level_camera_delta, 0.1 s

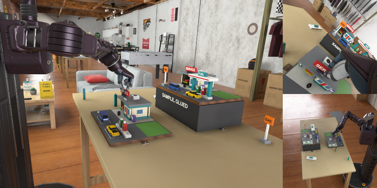R -64 211 884, 0 100 0, 92 0 40, 0, tips 13 31 104, 14 44 105, 6 38 54, -8 35 48, -18 35 43. Base. Camera 1187, 1 25 97, 100 -3 0

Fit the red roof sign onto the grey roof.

R500504500503507496500t501508497i501492497m500500500r500499501l500500500 B500500500
